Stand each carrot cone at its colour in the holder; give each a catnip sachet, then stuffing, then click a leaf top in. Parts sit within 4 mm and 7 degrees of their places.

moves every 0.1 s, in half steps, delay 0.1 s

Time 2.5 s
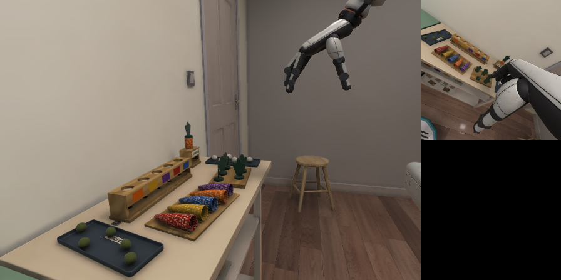C511 R579500446499600500410499544136t521485675i530648677m506649678r482650673l460647646e640419338

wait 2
Ri501500500m501500500r500485502l500497502
Ri503500500m502500500r501441491l502469509
Ri503500500m503500500r502417458l509424494
Rr503431425l510415454
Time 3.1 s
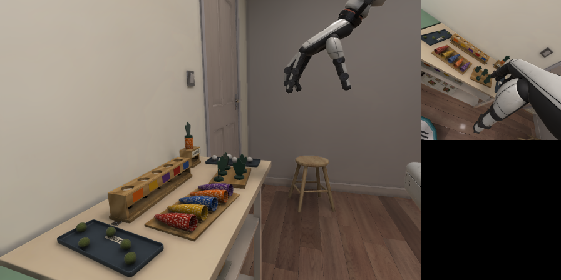C511 R579500446499600500410499544136t521485675i533648677m508649678r483587660l464607655e640419338

Rr502470436l506447436
Rl501486452
Rr501500492l500500482
Rr501500497l501500496
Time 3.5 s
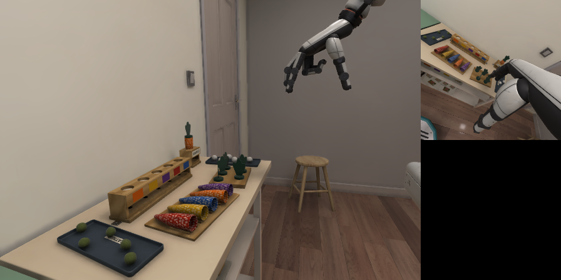C511 R579500446499600500410499544136t521484675i533648677m509649678r486557596l469554590e640419338

R500504500l501500497
R500512500e500514500
R500526500l501501498e500528500
R500538500i501500500l501501498e500538500
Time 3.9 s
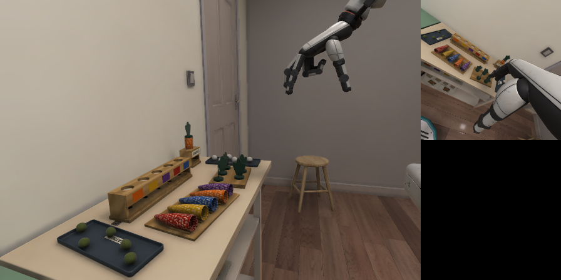C511 R579503446499600500410499544136t521484675i533648677m509649678r486557594l470554587e640422338

R500548500e499540502
R500552500e499542502
R500544500l500501499e500542500
R500540500e500542500
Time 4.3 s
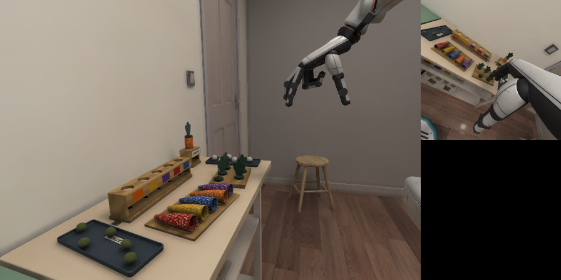C511 R579513446499600500410499544136t521484675i534648677m509649678r486557594l470555585e640430339

R500538500e500542500
R500540500e500542500
R500540500e500542500
R500542500e500542500
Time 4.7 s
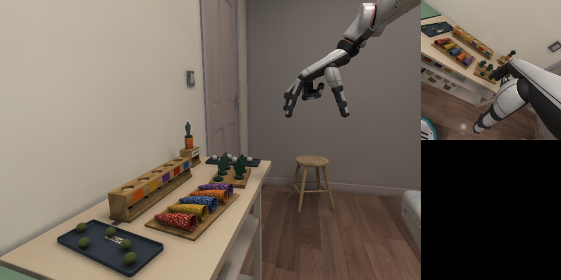C511 R579522446499600500410499544136t521484675i534648677m509649678r486557594l470556585e640439338

R500540500e500542500
R500540500e500542500
R500538500e500542500
R500540500e500542500
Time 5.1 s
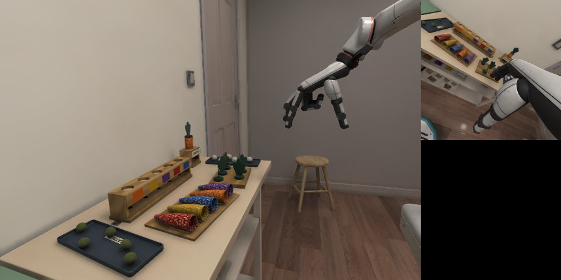C511 R579531446499600500410499544136t521484675i534648677m509649678r486557594l470556585e640449338

R500536500e501542498
R502526501e500540497
R502512501e500524497
hold
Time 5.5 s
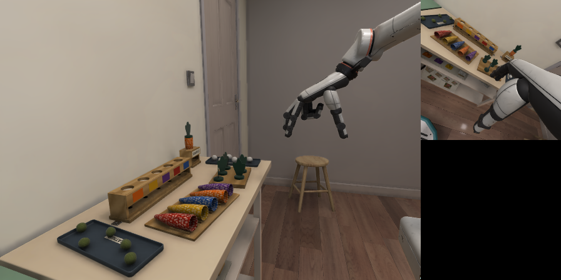C511 R579537446499600500410499544136t521484675i534648677m509649678r486557594l470556585e640457338

hold
hold
hold
hold
B506500500
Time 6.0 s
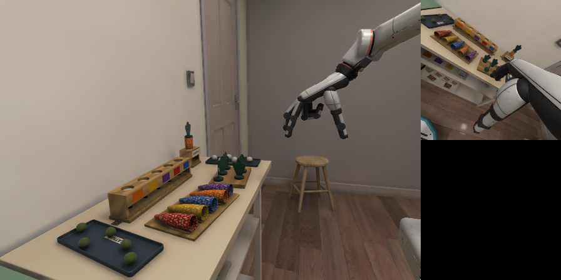C511 R579537446499600500410499544136t521484675i534648677m509649678r486557594l470556585e640456338

B519502500
R497502500 B535503500
B547504501
B553504501
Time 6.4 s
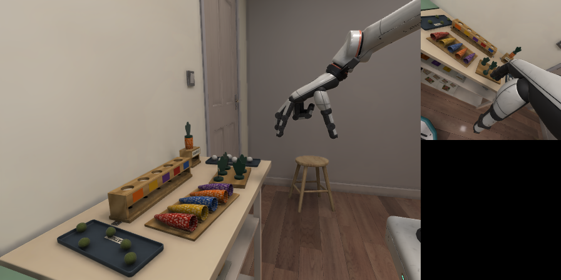C511 R567537451499600500410499544136t521484675i534648677m509649678r486557594l470556585e627456343

B552504500
B545504500
B532503501
B516502501
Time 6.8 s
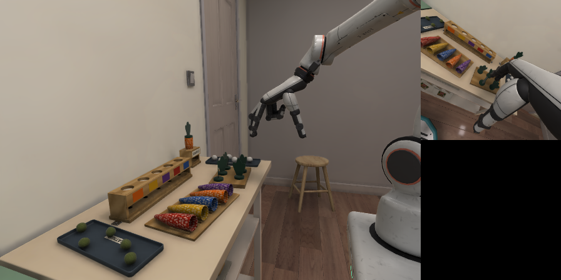C511 R548537458500600500410500544136t521484675i534648677m509649678r486557594l470556585e609456350

hold
hold
hold
hold
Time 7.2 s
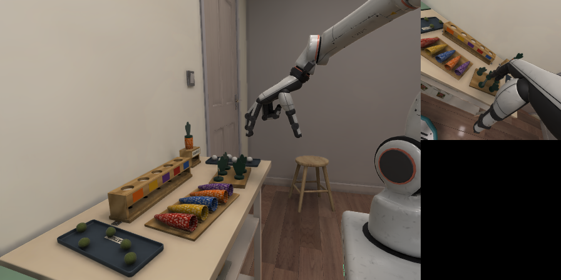C511 R548537458499600500410499544136t521484675i534648677m509649678r486557594l470556585e609456350

hold
hold
R493498492498504496500t500501500i500497501m500499500
R487494484496510492500t500506501i500490501m500493500
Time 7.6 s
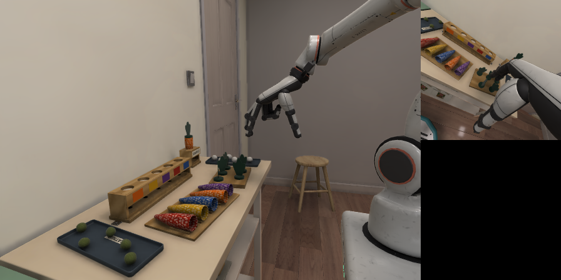C511 R547537457500600499411501545136t521485675i534648677m509649678r486557594l470556585e609456350

R479490475494514488500t500511501i500486501m500488500
R472490471494518485500t500515501i500489500m500488500
R468490467492522484500t500513500i500490499m500488500
R466490463494524485500t500512500i500489500m500488500
